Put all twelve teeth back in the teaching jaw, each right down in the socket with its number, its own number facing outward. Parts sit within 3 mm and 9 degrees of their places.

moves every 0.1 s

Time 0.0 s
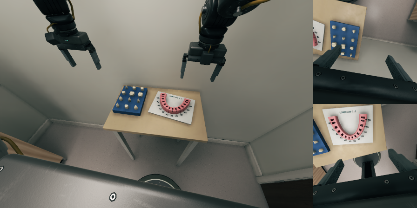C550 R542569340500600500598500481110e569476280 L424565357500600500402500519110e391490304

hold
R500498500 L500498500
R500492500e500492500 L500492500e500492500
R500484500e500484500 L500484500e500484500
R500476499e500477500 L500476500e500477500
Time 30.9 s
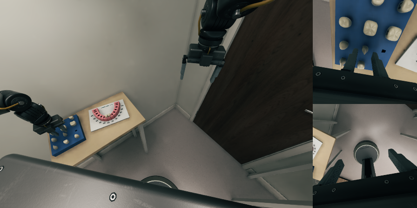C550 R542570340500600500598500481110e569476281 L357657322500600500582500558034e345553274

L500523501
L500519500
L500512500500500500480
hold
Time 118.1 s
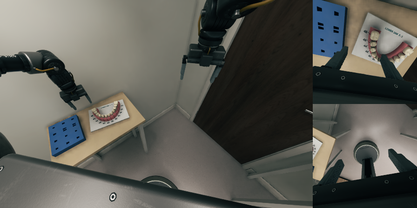C550 R542571340500600500598500481110e569476281 L386634358500600499581501559080e364534305

L485493437
L485498438
L486500442
L487500446
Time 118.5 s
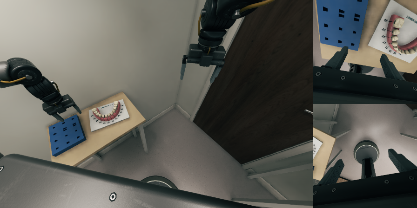C550 R542571340500600500598500481110e569476281 L380630333500600499581500559080e350541285

L490500457
L493500469499500501500
L497500484
hold
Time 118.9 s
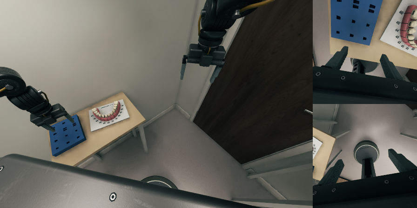C550 R542571340500600500598500481110e569476282 L377631321500600499581501558080e345549273

hold
hold
hold
hold
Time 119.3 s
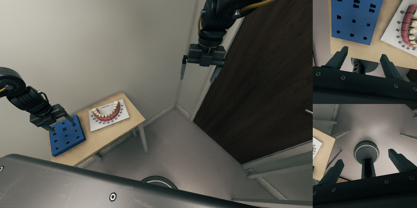C550 R542571340500600500598500481110e569476281 L376631320499600498581501558080e345549272

hold
hold
hold
hold
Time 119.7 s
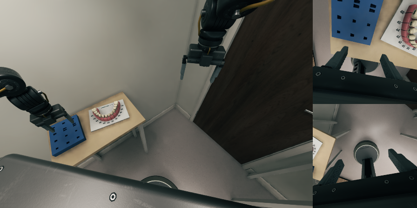C550 R542571340500600500598500481110e569476281 L376631320499600498581501558080e345549272

hold
hold
hold
hold
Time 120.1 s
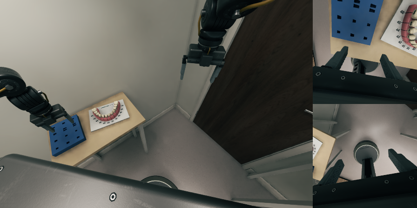C550 R542571340500600500598500481110e569476281 L377631320499600499581501558080e345549273

hold
hold
hold
hold
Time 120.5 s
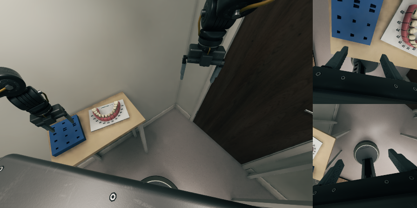C550 R542571340500600500598500481110e569476281 L376631320499600498581501558080e345549272

done
